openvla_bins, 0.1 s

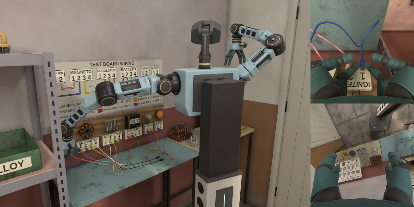R 540 -272 1507, 1 98 22, -93 9 -37, 112, tips 19 -66 131, 19 66 131, -19 66 131, -19 -66 131. L -504 304 1266, -21 86 47, -78 14 -61, 29, tips 19 23 109, 19 -23 109, -19 -11 133, -19 11 133. Base. Camera 692, -1 -98 -22

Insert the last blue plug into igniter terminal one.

128 128 128 128 128 128 255 128 128 128 128 128 128 128 128 128 128 128 128 126 128 130 128 128 128 68 128 128 128 128 128 128 128 128 128 128 128 128 128 128 128
